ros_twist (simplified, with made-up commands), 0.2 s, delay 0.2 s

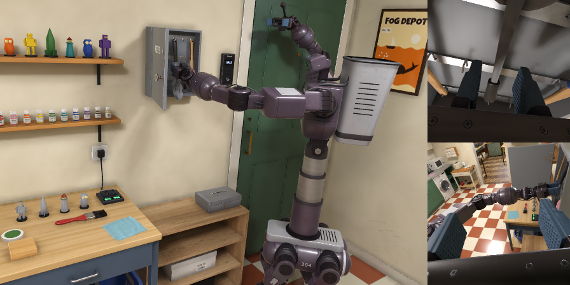R 336 -265 1117, 49 87 -4, 87 -49 -1, 94. L 823 10 839, 65 -73 22, 75 66 -2, 42. Camera 252 1934 1043, 16 -94 -29, -98 -19 7

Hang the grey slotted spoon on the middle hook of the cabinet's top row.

right_twist: {linear: {x: 0.000, y: 0.000, z: 0.000}, angular: {x: 0.00, y: 0.00, z: 0.00}}
right_gripper: {position: 0.094}
left_twist: {linear: {x: -0.129, y: 0.102, z: -0.024}, angular: {x: -0.04, y: -0.01, z: 0.00}}
left_gripper: {position: 0.061}
